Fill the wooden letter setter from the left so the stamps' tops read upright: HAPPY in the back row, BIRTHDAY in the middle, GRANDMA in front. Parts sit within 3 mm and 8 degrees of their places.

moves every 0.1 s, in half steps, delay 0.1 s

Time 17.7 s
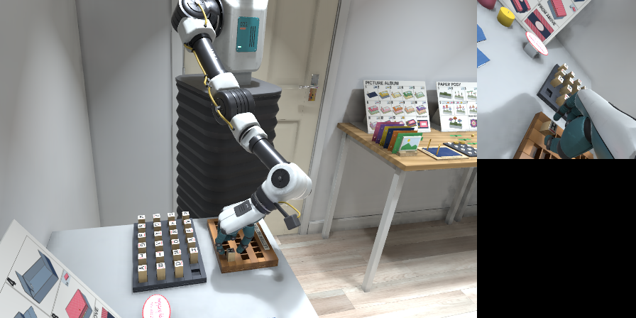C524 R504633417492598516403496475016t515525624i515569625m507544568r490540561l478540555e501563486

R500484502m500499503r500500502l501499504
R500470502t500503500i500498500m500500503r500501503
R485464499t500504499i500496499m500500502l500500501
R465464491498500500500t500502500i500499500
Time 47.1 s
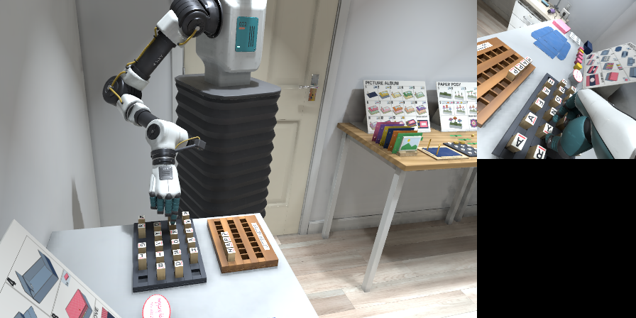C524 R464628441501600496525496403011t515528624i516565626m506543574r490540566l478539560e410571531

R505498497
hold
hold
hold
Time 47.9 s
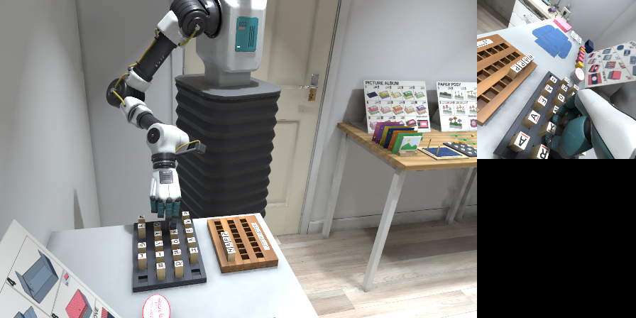C524 R465632442501600496525496403011t515528624i516565626m506543574r490540566l478539560e412573532

R502516500
R502508500t500505500i501493500
Rt500502500i501496499
R502500500t500506498i501492497m500500499r500500499l501500499
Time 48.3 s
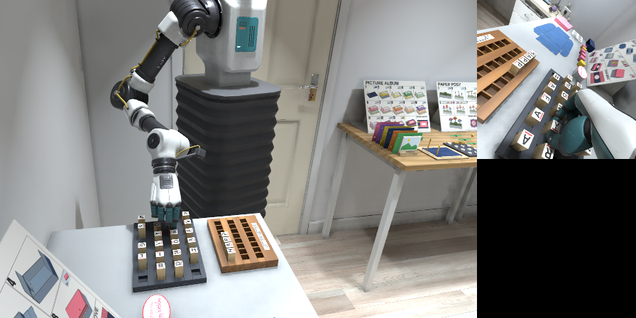C524 R465635442501600496525496403006t515531625i516561627m506543574r490540566l478539560e415575534

Rt501511497i501489496m500500497r500500497l501500497
Rt501513496i501489496
Rt501513496i502488496m500500497r500500497l501500497
R502492500m500500497r500500497l501500497
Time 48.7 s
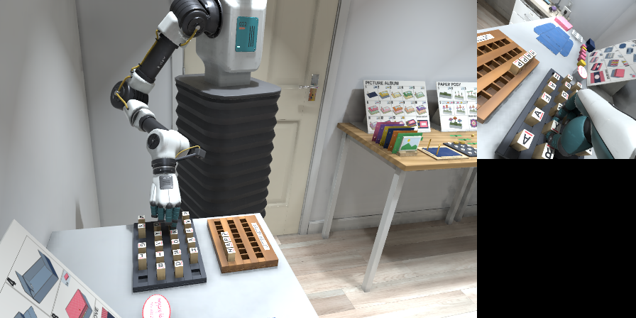C524 R465635441501600496525496403005t515532624i516560626m506543571r490540563l479539557e415575534

R502484502m500500497
R504466501m500500497r500500497l500500498
R504444499
R507434494500508500500m500500497r500501497l500500498
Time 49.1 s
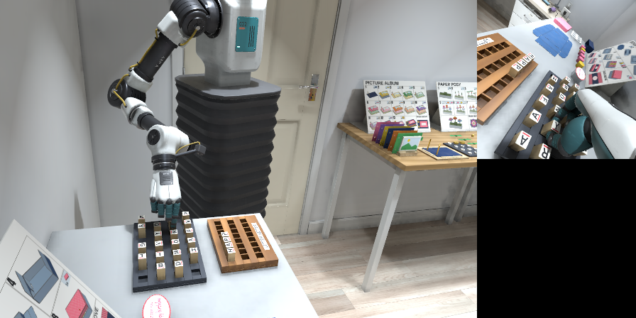C524 R465631442501600496525495403005t515532624i516560626m507544568r491540560l479539554e413573533

R512440489500522502500
R520460480500542502500m500500497r499501498l500501498
R529480474500560500500
R541494471500572500500
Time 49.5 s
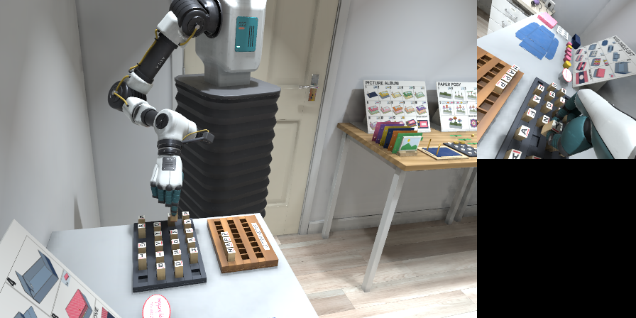C524 R466621439500600496510496401005t515532624i516560626m507544565r490541557l479540552e414574530

R550498474500580502500m500501498r500501499l500501499
R558500482500584502500
R565500491500586502500
R573500499500584502500
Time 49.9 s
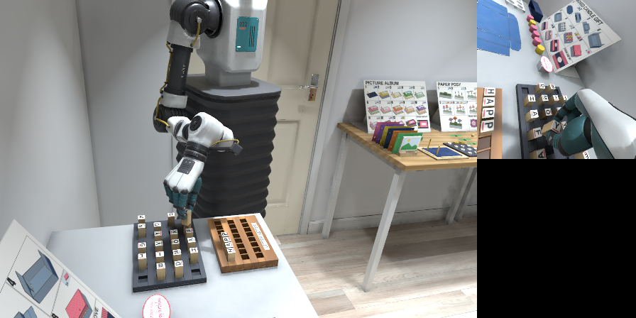C524 R476621434498600496451496413006t515532624i516560626m507545563r490542556l478541551e449589529

R579498508500584502500
R578498515500578500500
R573496518500570500500
R557500517500554502500
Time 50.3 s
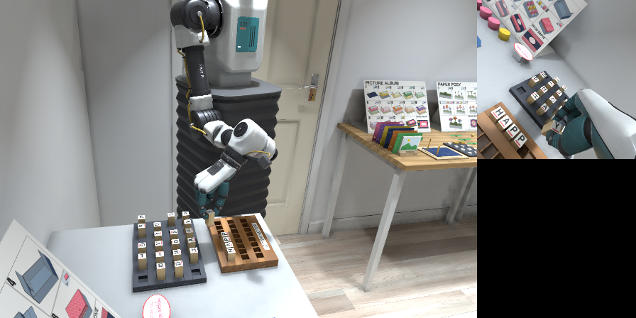C524 R491621436497600498412496453006t515532624i516560626m507545562r490542556l478541551e480588522

R539506512500536502500
R522516508500520500500
R511526502
R502530500
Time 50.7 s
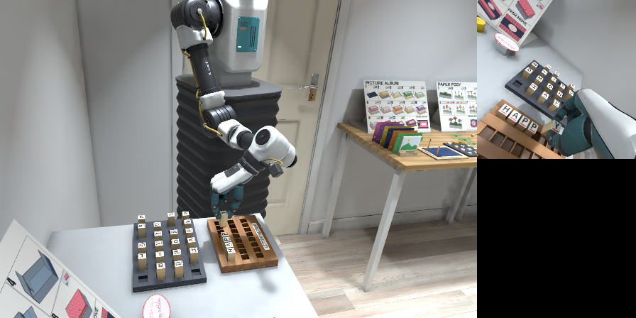C524 R499623438495600499403495475006t515532624i516560626m507545562r490542556l478541551e490584517

R500526498
R502516498
hold
hold
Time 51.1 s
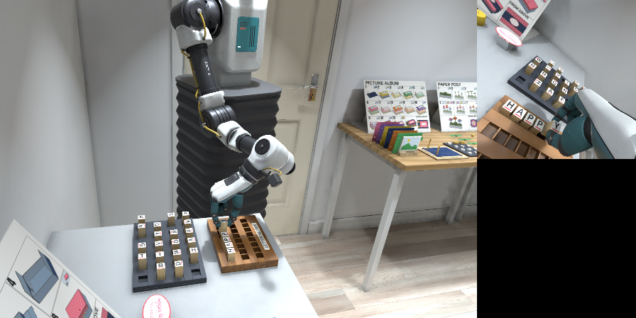C524 R499628437495600499403495475006t515532624i516560626m507545562r490542556l478541551e490584516

hold
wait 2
R499496504
hold
hold
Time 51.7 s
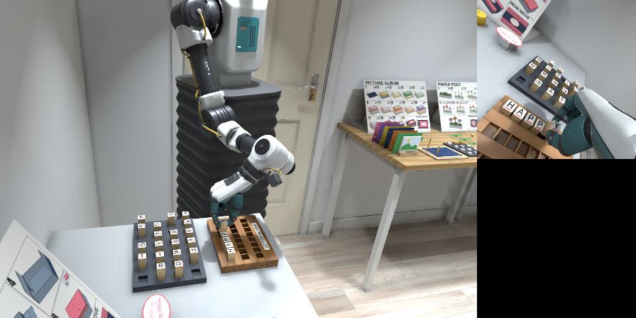C524 R499628437496600499403495475006t515532624i516560626m507545562r490542556l478541551e490584516

hold
R502500502500502500500t502512496r500501500l500501500
R503504504
R502506502
R502508502
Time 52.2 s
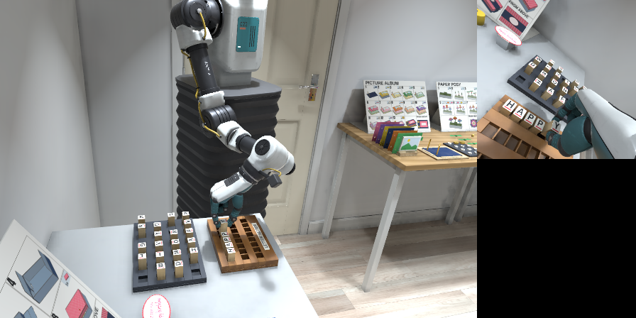C524 R499629438496600499403496476006t516532624i516560626m507545562r490543556l478542551e490584516

R500508502
R500508502
R500508502
R500508502
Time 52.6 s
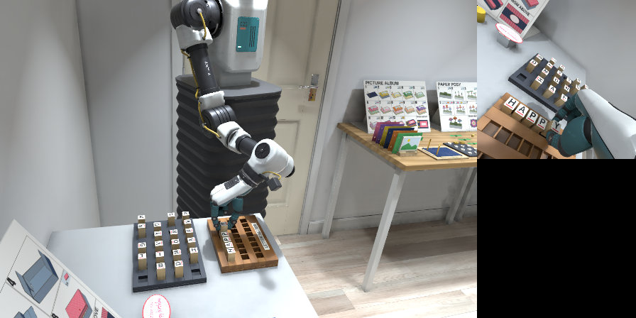C524 R499631438496600499403496476006t516532624i516560626m507545562r490543556l478542551e490584516

R500508502
R500508502
R500508502
R500508502
